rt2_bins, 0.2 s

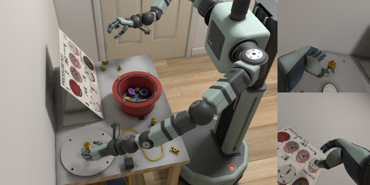R 551 -250 257, 77 29 -57, 58 4 81, 35, tips 13 15 105, 20 63 105, 5 63 106, -8 34 55. L 739 255 68, 42 -71 -57, -86 -51 0, 46, tips 12 -10 104, 17 -69 105, 3 -69 105, -10 -69 102. Base. Camera 677 952 1101, -14 -67 -73, -98 21 0

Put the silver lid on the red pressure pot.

0 128 128 128 128 128 128 143 128 128 128 128 128 128 128 128 128 128 128 128 130 123 123 128 128 128 123 128 125 128 128 130 128 128 131 128 128 130 128 128 128 128
